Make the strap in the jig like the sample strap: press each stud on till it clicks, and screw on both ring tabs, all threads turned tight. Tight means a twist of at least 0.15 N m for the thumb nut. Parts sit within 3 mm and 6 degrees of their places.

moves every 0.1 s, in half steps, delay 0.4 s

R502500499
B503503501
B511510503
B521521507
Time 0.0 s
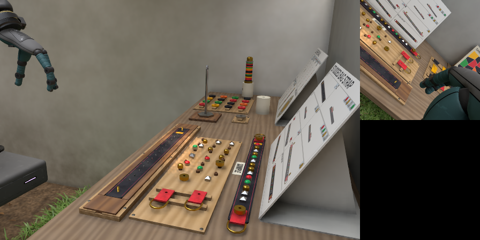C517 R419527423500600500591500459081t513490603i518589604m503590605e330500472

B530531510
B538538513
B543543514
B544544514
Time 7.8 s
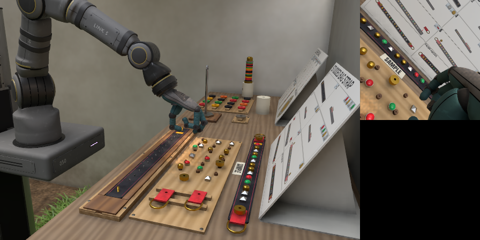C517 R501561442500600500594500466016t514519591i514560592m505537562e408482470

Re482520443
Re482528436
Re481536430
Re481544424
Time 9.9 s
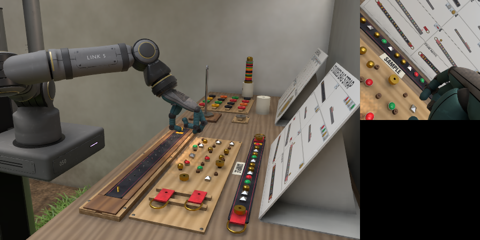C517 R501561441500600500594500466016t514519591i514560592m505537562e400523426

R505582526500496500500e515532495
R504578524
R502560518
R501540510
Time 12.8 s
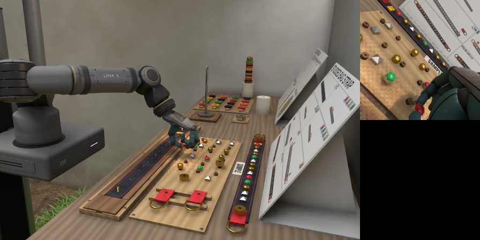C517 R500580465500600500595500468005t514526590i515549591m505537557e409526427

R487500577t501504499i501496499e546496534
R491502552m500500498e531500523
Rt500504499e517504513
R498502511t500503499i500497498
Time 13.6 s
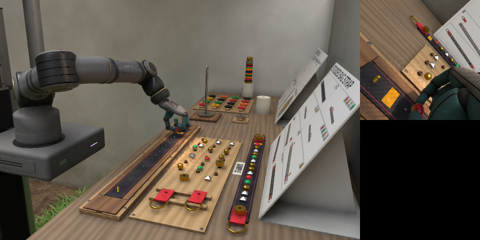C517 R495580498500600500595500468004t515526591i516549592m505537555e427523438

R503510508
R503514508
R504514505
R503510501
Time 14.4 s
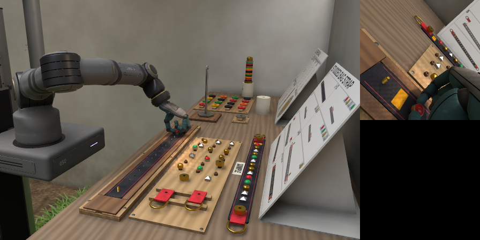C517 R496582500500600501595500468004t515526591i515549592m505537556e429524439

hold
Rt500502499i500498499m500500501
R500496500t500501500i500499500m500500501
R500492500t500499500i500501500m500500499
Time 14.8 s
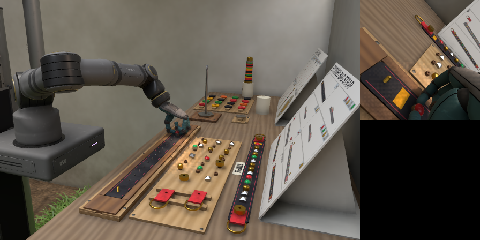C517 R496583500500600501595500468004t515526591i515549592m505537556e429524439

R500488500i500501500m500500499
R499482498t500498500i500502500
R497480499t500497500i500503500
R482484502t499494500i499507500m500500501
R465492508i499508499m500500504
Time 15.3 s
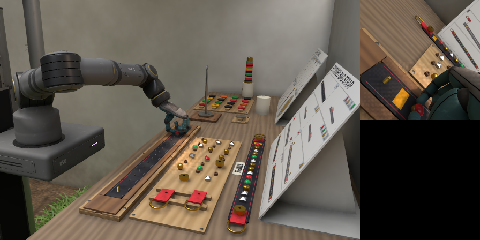C517 R496582500500600501595500468006t515525591i515550592m505537556e429524439

R467500508t499498500i499506500m500500505e494500494
R480504505m500500504
R494508500i500501500m500500503
R500514500
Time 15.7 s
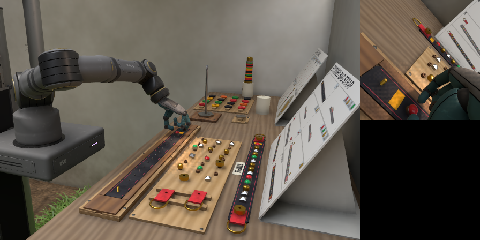C517 R494579500500600501595500468013t514520591i515555592m505537556e428522439

R502518499
R502522499
hold
R500518500i499502504
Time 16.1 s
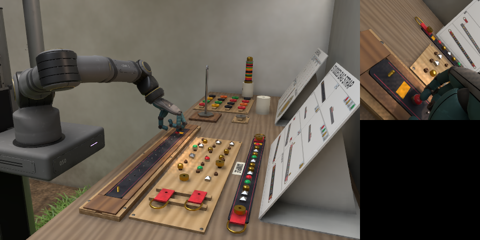C517 R491580501500600501595500468016t514519591i514559591m505536562e427522438

hold
R498514501i499503505
Ri499504506
R498512501
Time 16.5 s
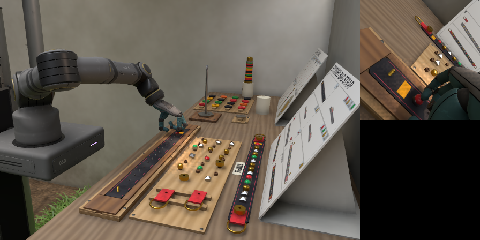C517 R491581501501600501595499467015t514519591i515558588m505536562e427523439

R503500497i498505507
R511486490
R537484468499502503500i498506506
R565486443499504503500e492506490
R584490426500506500500i500500499e497514492
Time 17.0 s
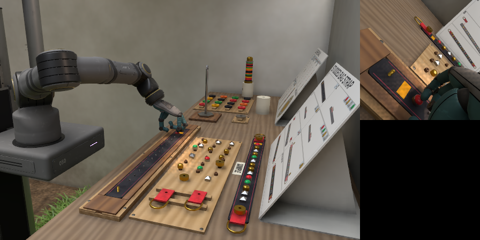C517 R491581501501600501595499467015t514519591i515557589m505536562e427523438

R592494418500506500500i501497497e502520493
R596498417500506500500i501497496e508518499
R596500417500506500500e515518505
R596500417499506498500e518518508
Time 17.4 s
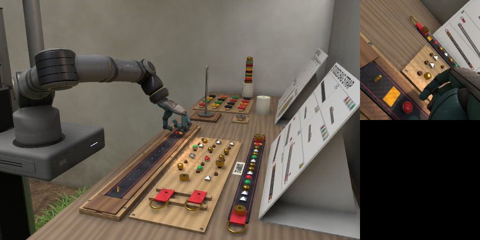C517 R496579496500600500594500467017t514519591i513563596m505536562e426522438

R594500418499506498500e521522512
R586500425
R574502433499504498500
R553506453
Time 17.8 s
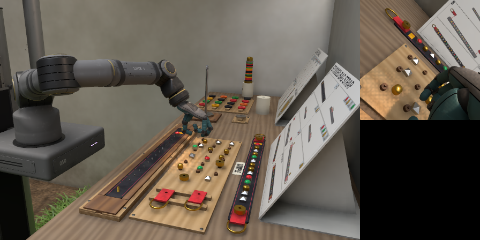C517 R512578482499600500593501464016t514519591i514559592m505536562e428525438

R534510471
R516508486499502498500
R506504494
hold
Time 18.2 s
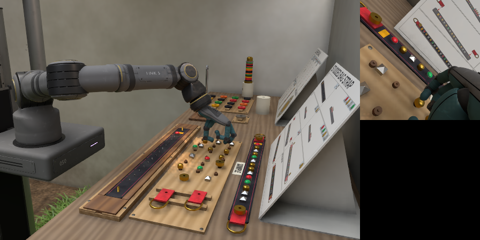C517 R526579469499600500592501461016t514519591i514559591m505536562e432529440

hold
hold
hold
hold
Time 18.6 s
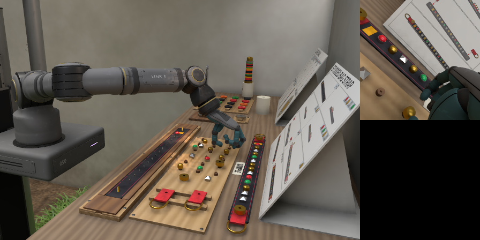C517 R531580465500600500592500460016t514519591i514559591m505536562e434530441

R498498501
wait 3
R500514500
R501526502
R501528502
R500518500
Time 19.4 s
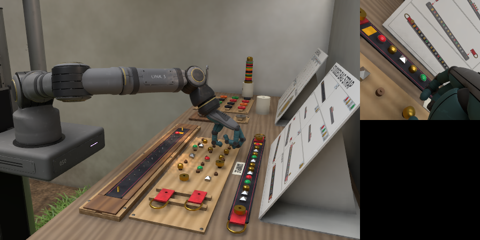C517 R530580465500600500591500460016t514519591i514559591m505536562e433530441

R499508498
hold
hold
hold
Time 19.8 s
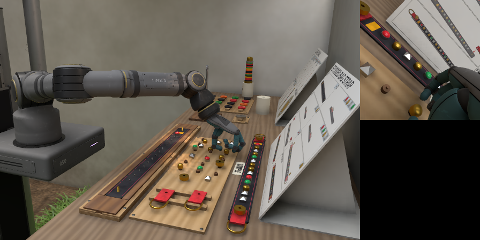C517 R531584465500600500592500460016t514519591i514559591m505536562e434531441

Rt500502500i500497500
Rt501504500i501495500
hold
Rt501503500i501495500
Rt500502500i500495500
Rt500502500i500495500
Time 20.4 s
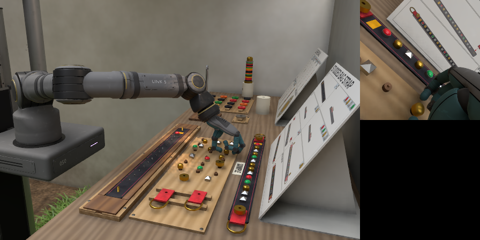C517 R531584465500600500591500460015t514520591i514559591m505536562e434531441

Rt500503500i500495500
Rt500503500i500495500
Rt500500499i500499499
Rt500502498i500497498m500500498
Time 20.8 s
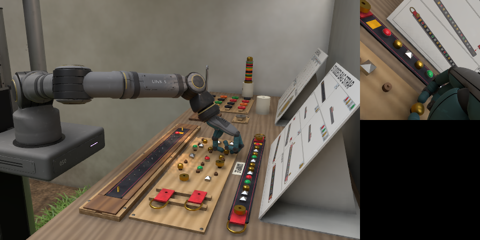C517 R531584465500600500591500460008t515524591i515552592m505536562e434531441

R500500500m500500497
Rt501504499i501497499
Ri501496499m500500497
Ri501497499
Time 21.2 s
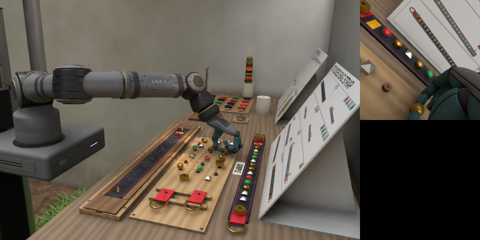C517 R531584465500600500592500460005t514525591i515549592m505536562e434531441

R500498500t500502499m500500498
R500490500i500498499
R496482501e497500497
R479474512500498500500
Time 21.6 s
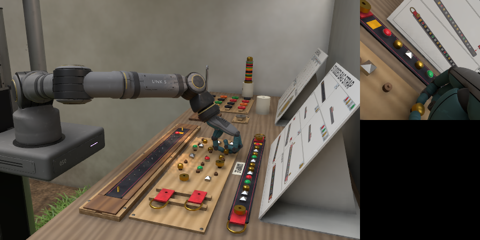C517 R531584465500600500591500460004t515526590i516549592m506537559e434531441

R456474526
R433480545500496500500
R416488556500494500500e463478475
R406496563e463482475
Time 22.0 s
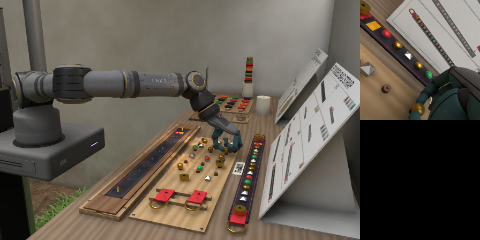C517 R531583465500600500592500460004t515526590i516549592m506537557e434531441

R402498565501494502500e467486478
R403498567501494502500e471482483
R402500565501492502500i500497498e474484488
R409500560t500503499i500496498m500500499e480484492
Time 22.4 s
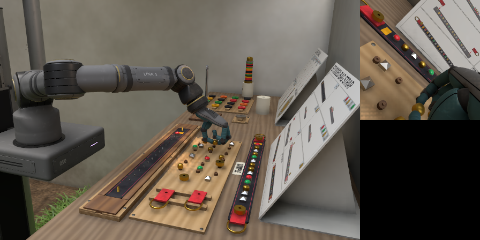C517 R521580472501600500592500462004t515526590i515549592m506537557e429527438

R421500552501494502500i501495498e485488495
R442502540m500501498
R463504526
R479504512
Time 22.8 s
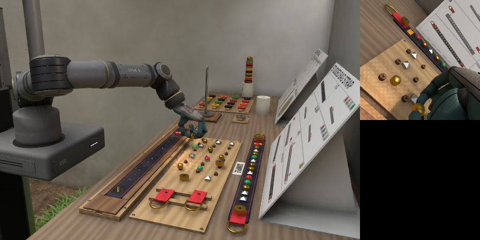C517 R505580484501600500594499465004t515526590i515549592m506537557e424525435

hold
hold
hold
hold
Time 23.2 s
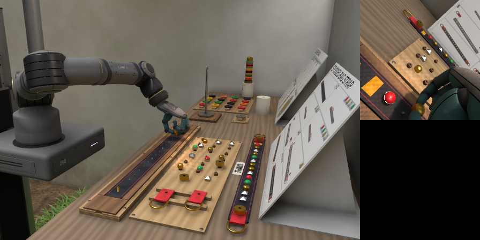C517 R494580491500600500595500468005t515526590i515548592m506537555e422523434

R505504507
R508508512
R508514512
R505516507
R501512502
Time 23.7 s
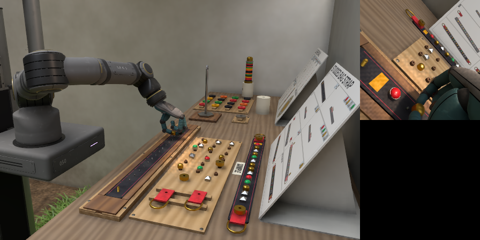C517 R493580492500600500595500468005t515526590i515548592m506538555e422523434

hold
hold
Ri500498500
Rt501502500i500499500m500500501
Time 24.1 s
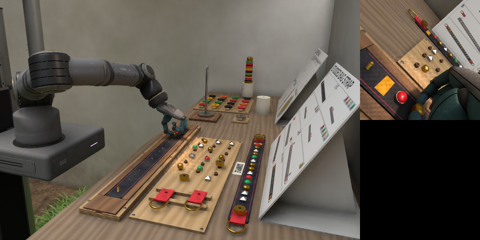C517 R494582494500600500595500468005t515526590i515548592m506538555e424523436

hold
R499498498t500501500i500499499
Rt499499500i500500499m500500499
R499494498t499498500i500501500m500500499
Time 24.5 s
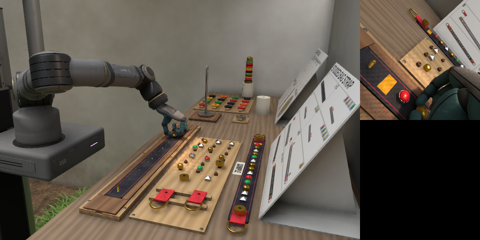C517 R494583494500600500595500468003t515527590i516546591m506537555e424523436

R500490500t500497500i500502500
R500482500t500497500i500503500
R497478499t500495500i499508500m500500502
R482482502t499494500i498510500m500499504
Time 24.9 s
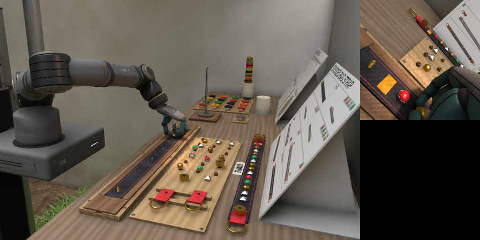C517 R494583494500600500595500468003t515526590i516547591m506537555e424523436

R464490506t500497500i499508500m500500505e487498492
R467498508t500499500m500500505
R480504505
R494510502
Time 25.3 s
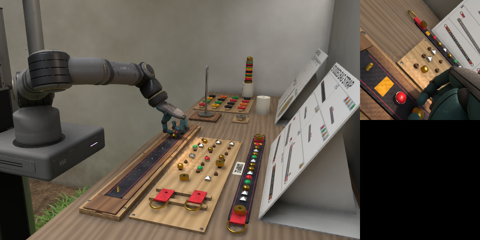C517 R494581494500600500595500468009t514522590i515551591m506537555e423522436

R500514500m500500501
R502518499
R503522497i499502502
R501522497
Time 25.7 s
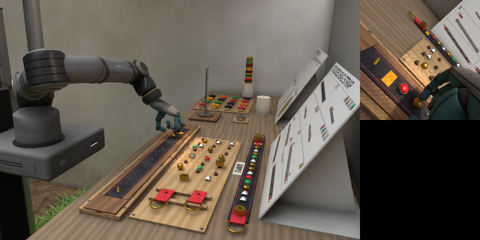C517 R489580495500600500595500468016t514519590i514559591m506537561e422522435

Ri499503504
Ri499504506
hold
Ri498505507
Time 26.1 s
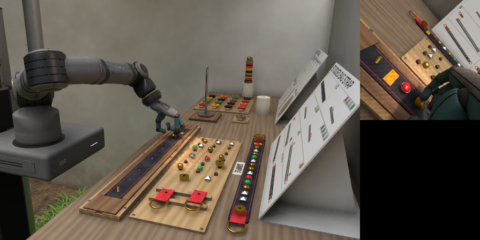C517 R489581495501600500595499468015t514519590i515557588m506537562e422522435

R498516501i498506508
R498510501i498507508
R499500498
R509486495i498508507
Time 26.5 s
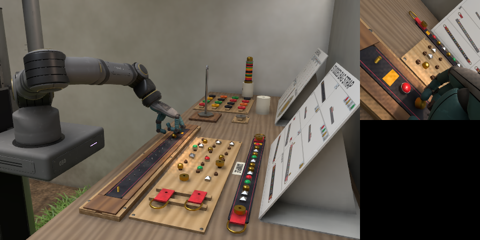C517 R489581495502600500595498468015t514519590i515557588m506537562e422522435

R519476489i498508506
R526478484
R522484486i501499498
R516492490i501495496
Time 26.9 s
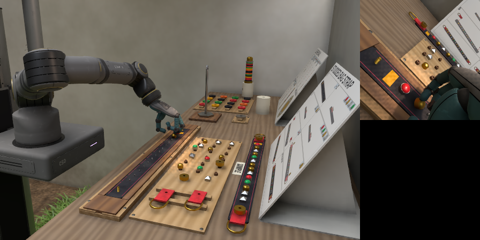C517 R489580495501600500595499468015t514519590i514557591m506537562e422522435

Ri501495496
hold
R500500500
hold
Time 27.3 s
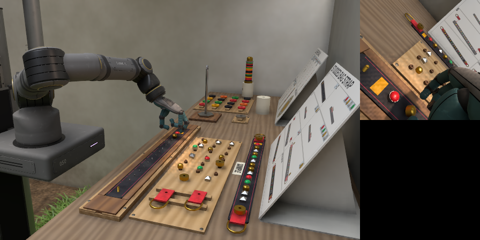C517 R492577493500600500595500468019t514519590i513564596m506537562e421521435

hold
R499502498504506494500
R499506496506512487500e495512491
R496508495512520479500
R494510496513524476500
R494508496514522480500
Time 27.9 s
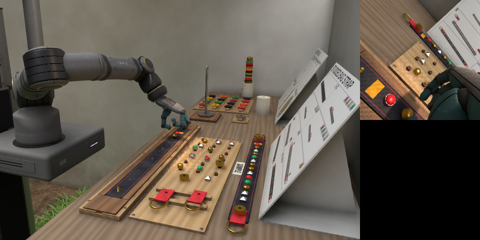C517 R493577493500600500595500468016t514519590i514559592m506537562e422521435

R497508497510516486500
R499504498506510492500
hold
hold
